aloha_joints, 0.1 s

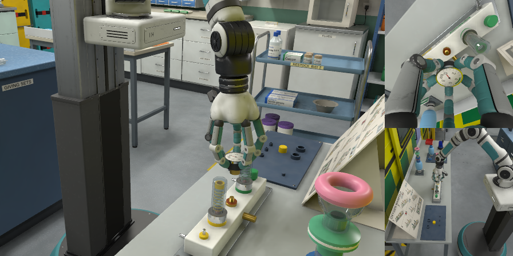R joints 38 47 95 6 31 -35, 536 -349 153, 11 -2 -99, 99 -13 12, 45, tips 0 -29 146, 28 -9 146, 18 25 146, -18 25 147, -28 -9 146. Torso joints 814. Base. Camera 720 -1065 515, -35 86 -38, 92 39 4
[0.655, 0.828, 1.667, 0.099, 0.542, -0.608, 0.28, 0.000, -0.029, 0.146, 0.028, -0.009, 0.146, 0.018, 0.025, 0.146, -0.018, 0.025, 0.147, -0.028, -0.009, 0.146, 0.814, 0.000, 0.000, 0.000]

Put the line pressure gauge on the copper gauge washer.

[0.659, 0.849, 1.645, 0.105, 0.560, -0.636, 0.19, 0.000, -0.014, 0.140, 0.012, -0.003, 0.139, 0.007, 0.009, 0.138, -0.006, 0.009, 0.138, -0.012, -0.005, 0.139, 0.814, 0.000, 0.000, 0.000]
